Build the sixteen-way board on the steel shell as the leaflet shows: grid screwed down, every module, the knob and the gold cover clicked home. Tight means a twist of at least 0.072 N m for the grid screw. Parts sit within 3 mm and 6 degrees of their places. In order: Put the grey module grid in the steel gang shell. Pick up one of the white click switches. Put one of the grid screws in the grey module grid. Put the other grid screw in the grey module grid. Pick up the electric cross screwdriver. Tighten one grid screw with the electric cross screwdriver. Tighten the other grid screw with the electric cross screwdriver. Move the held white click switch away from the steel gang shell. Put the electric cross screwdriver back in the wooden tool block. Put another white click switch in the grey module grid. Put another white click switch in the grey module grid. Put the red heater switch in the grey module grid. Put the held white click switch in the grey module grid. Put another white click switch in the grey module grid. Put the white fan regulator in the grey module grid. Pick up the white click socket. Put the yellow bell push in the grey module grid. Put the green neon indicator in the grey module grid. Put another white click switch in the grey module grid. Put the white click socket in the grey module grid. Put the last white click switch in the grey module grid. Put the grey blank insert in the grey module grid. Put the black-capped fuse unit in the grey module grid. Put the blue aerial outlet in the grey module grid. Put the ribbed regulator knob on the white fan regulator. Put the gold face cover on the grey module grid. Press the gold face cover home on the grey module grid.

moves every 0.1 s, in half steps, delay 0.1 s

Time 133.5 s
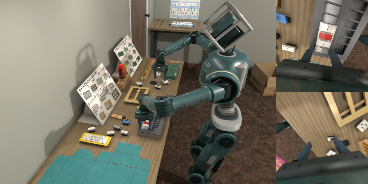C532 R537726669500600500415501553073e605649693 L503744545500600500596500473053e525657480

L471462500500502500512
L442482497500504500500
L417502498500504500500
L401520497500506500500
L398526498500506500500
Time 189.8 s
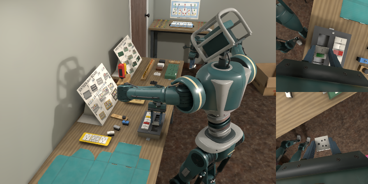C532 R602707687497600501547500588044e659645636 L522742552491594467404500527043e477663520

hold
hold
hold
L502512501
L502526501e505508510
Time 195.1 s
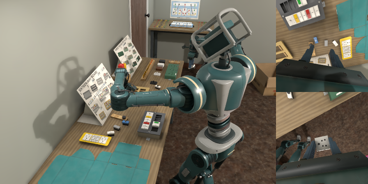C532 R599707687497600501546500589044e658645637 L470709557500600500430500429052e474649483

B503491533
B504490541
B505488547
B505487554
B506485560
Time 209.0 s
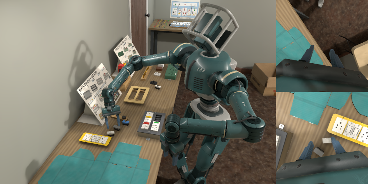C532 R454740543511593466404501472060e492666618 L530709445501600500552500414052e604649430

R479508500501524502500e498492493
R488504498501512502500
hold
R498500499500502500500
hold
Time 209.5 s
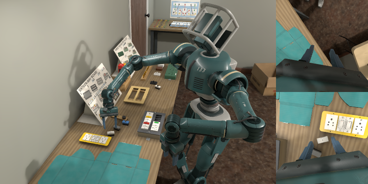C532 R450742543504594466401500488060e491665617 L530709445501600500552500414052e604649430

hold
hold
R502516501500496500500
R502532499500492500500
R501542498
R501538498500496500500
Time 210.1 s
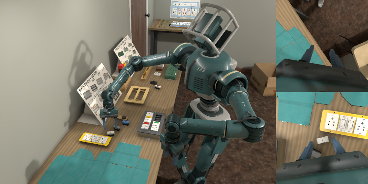C532 R450746543505594466401500485060e492668615 L530709445501600500552500414052e604649430

R500528500
R500516500
hold
hold
R500500500500500500470
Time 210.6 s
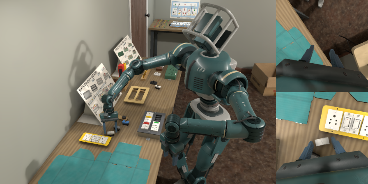C532 R450752543506594466401500484060e493671613 L530709445501600500552500414052e604649430

hold
hold
hold
hold
hold
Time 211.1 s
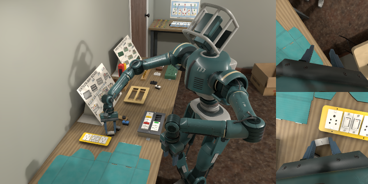C532 R450752543506594466401500484044e493671613 L530709445501600500552500414052e604649430

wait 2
R500484500
R502464501
R504450501500498500500
R508446502500492500500
R523450507500478500500
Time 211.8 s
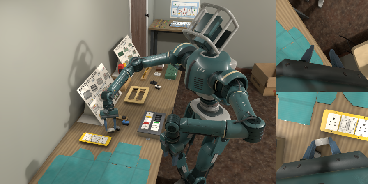C532 R451744543506594466402500482044e492667616 L530709445501600500552500414052e604649430

R539458510501462498500
R552466514501448498500
R562474517501440498500
R565476520501436498500
R565476520501436498500
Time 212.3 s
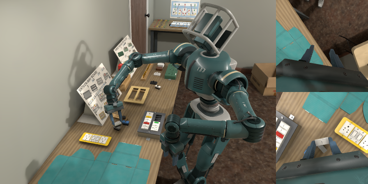C532 R463734546519594472418500443044e491662622 L530709445501600500552500414052e604649430

R564480522501436498500
R564484522501436498500
R564490522501436498500e500488506
R566494522500436500500e500488506
R566498524501436498500e501492504
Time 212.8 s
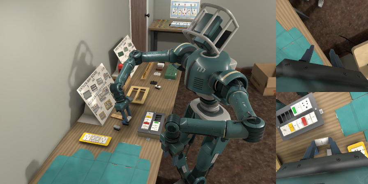C532 R482730553532594489469500405044e492658626 L530709445501600500552500414052e604649430

R566500524501436498500
R564502524501436498500
R564502524501436498500
R564500524500436500500
R562502523500436500500
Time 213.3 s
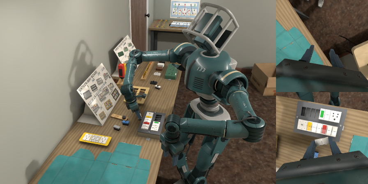C532 R500730559532594510529500404044e491658625 L530709445501600500552500414052e604649430

R560506522501436498500
R560510522502436499500e497498482
R560514522500436500500e497494476
R559514520500436500500e497500474
R557514519501440498500e498504472
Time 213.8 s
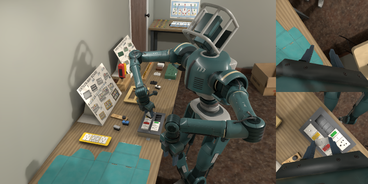C532 R516733565521594526578500437044e491658620 L530709445501600500552500414052e604649430

R551516519501444498500e499508475
R542512515500454500500
R534510510500464500500
R521506506500476500500
R511504505501486498500
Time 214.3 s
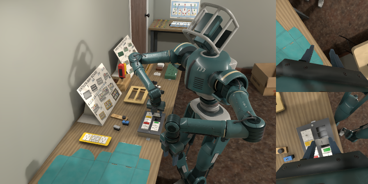C532 R526736568509594533596500472044e491659614 L530709445501600500552500414052e604649430

hold
R502500501
hold
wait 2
R501510498499500502500
R501522496499498502500
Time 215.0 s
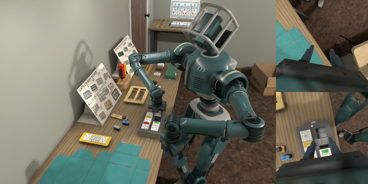C532 R527736569509594533597499474044e491660614 L530709445501600500552500414052e604649430

R501526498
R498524499
R498518499
R500510500
R501504498
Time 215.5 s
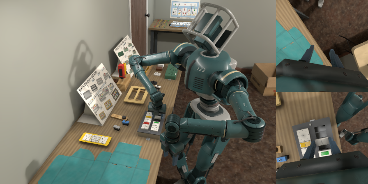C532 R527742568509594533597500475044e491663612 L530709445501600500552500414052e604649430

hold
hold
R500512500
R500526500
R499532502
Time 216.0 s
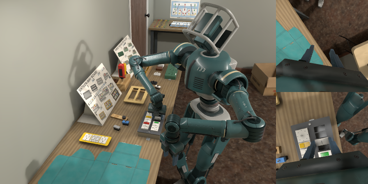C532 R527744568508594533597500475044e491664612 L530709445500600500552500414052e604649430

R501534504
R501534504
R501532504
R499518502
R501504498
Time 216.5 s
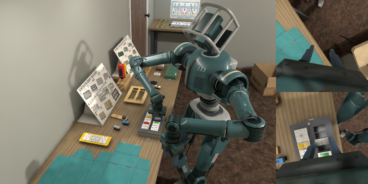C532 R527745568508594533597501475044e491665612 L530709445500600500552500414052e604649430

R501502498
hold
hold
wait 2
R501498498
R501494498
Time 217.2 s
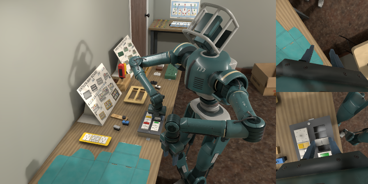C532 R527745568508594533597500475044e491665612 L530709445501600500552500414052e604649430

hold
hold
hold
R500500500
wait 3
R500500500500500500510
R500500500500500500509
hold
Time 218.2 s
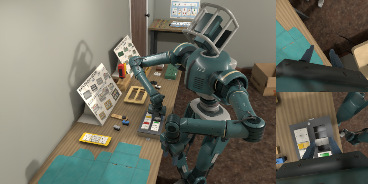C532 R527745568508594533597500475053e491665612 L530709445501600500552500414052e604649430

hold
R500494500
R500478500
R499464498500502500500
R497454497500506500500
R490454497499518502520
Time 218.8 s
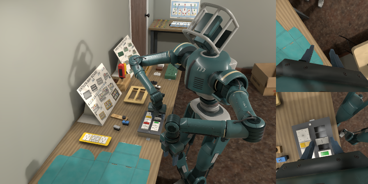C532 R527739568509594533596500474053e491661614 L530709445501600500552500414052e604649430

R478466496497534503500
R468482495497548503500
R461494490497558503500
R455500489494564505500
R455500489494566506500
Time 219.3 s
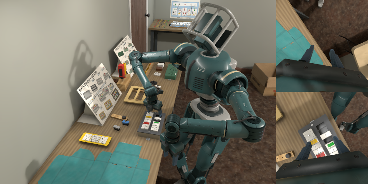C532 R519733566517595525579502439073e491659623 L530709445500600500552500414052e604649430

R455500490494568506500
R453500488494566505500
R453502488496566505500e505498525
R452502487498566508500e504496520
R451500489500566508500e504496520
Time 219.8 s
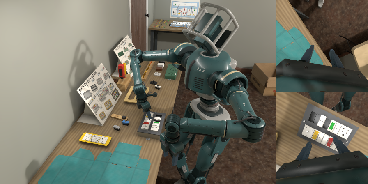C532 R508733564523597509534501406073e493659630 L530709445501600500552500414052e604649430

R452500492500566508500e504494516
R452500492502566507500e503498511
R450500491502566507500e502500507
R449500489502566509500
R450502491502566509500
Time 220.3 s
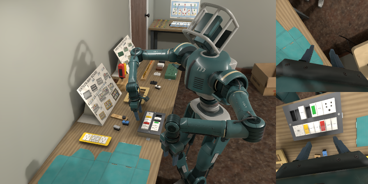C532 R494733561517598496467502406073e493658634 L530709445500600500552500414052e604649430

R450500491502566507500
R450502493504566507500
R450504493504566507500
R452508494505566506500
R454512494505566504500
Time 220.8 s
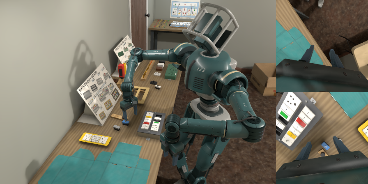C532 R480734559507599491418501443073e493659633 L530709445501600500552500414052e604649430

R456516495506566502500
R456518495508566502500e495502475
R456518495508566502500e494500471
R456518495508564502500
R457518495506564502500
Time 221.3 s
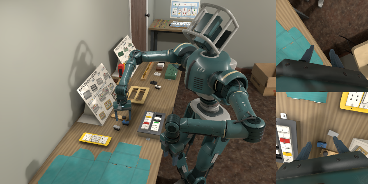C532 R468738557501600495400502501073e492660625 L530709445501600500552500414052e604649430

R463518497506558502500
R470514497506548502500
R478510497504534501500
R486506498502522501500
R492504500502512501500
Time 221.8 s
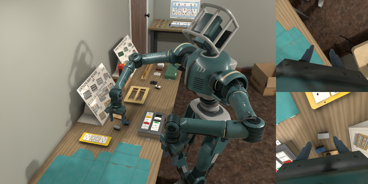C532 R460742557500600500410500544073e491663620 L530709445500600500552500414052e604649430

hold
hold
hold
hold
hold
R498516501499504502486
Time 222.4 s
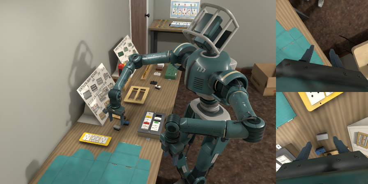C532 R459743557500600501412500547073e491663619 L530709445501600500552500414052e604649430

R498534501498506501500
R499542502
R500538500500502500500
R500528500
R500518500
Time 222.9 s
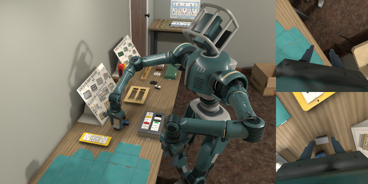C532 R459752557500600500413500550059e492668617 L530709445501600500552500414052e604649430

hold
hold
R500500500500500500471
hold
hold
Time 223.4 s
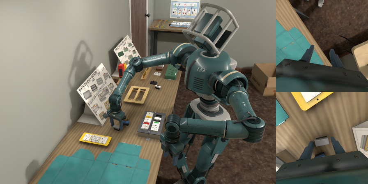C532 R458752557499600500413500550054e492668617 L530709445501600500552500414052e604649430

hold
hold
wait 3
R500484500
R500466500
R500450500
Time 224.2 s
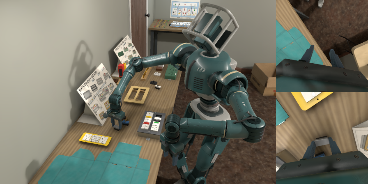C532 R458750557499600500413500550044e492666618 L530709445501600500552500414052e604649430

R500440500
R500434500
R501430498
R500436500
R500444500
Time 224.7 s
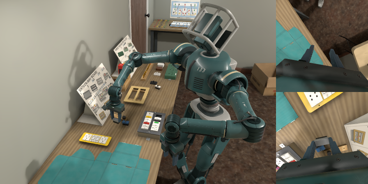C532 R459733557499600500413499550044e491658622 L530709445501600500552500414052e604649430

R500462500
R501478498
R500492500
hold
hold
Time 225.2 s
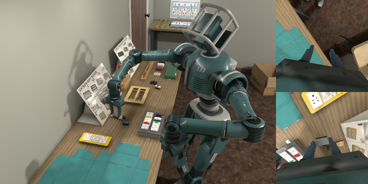C532 R459726557499600500413499549044e491655622 L530709445501600500552500414052e604649430

R500500500 B500501497
B500505490
B500511479
B500517467
B501522456
